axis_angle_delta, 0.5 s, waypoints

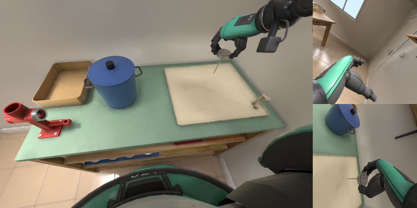R 439 -323 310, 26 -34 -91, 77 64 -1, 36, tips 15 21 124, 24 74 125, 6 70 125, -10 42 56, -22 42 51. L 276 613 256, 83 46 -33, 48 -87 -1, 96, tips 15 12 123, 21 -106 124, 4 -106 125, -13 -107 122, -28 -104 102. Base. Camera 104 -14 542, 56 -11 -82, -18 -98 1

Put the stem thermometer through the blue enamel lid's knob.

right position: 5.9 19.7 2.0; rotation: 0.04 0.00 1.00 20.5; gripper: 2.2; thumb: 0.1 2.3 -0.6; index: -0.1 -1.1 -0.2; middle: 0.0 -1.2 -0.4; ring: 0.0 0.0 0.0; little: 0.0 0.0 0.0
left position: 0.0 0.0 0.0; rotation: -0.29 -0.44 -0.85 0.1
base: 0.0 0.0 0.0
